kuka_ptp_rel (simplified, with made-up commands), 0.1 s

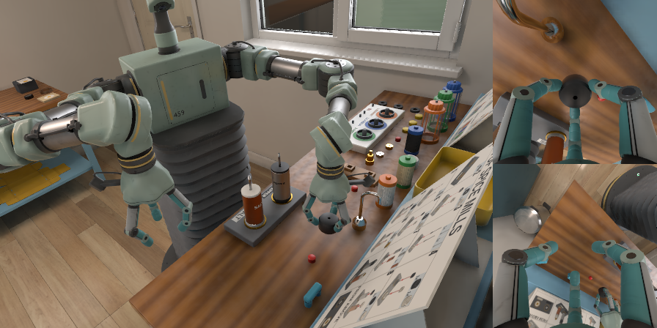R joints 105 44 -89 94 -123 124 72, 516 -260 235, 0 0 -100, -43 90 0, 60, tips 0 -38 146, 33 19 146, -33 19 146. L joints 89 22 -95 75 -122 101 18, 588 122 71, 1 0 -100, 100 -8 1, 46, tips 0 32 146, 27 -15 146, -27 -15 146. Torso joints 324. Base. Camera 1023 -326 680, -73 39 -56, 54 84 -11

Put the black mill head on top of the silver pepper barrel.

R: PTP_REL {A1 -0.01, A2 -0.02, A3 -0.01, A4 -0.05, A5 0.00, A6 -0.01, A7 -0.03}
R: GRIP(60.6)
L: PTP_REL {A1 1.66, A2 1.18, A3 0.51, A4 4.23, A5 0.40, A6 1.64, A7 2.21}
L: GRIP(31.4)
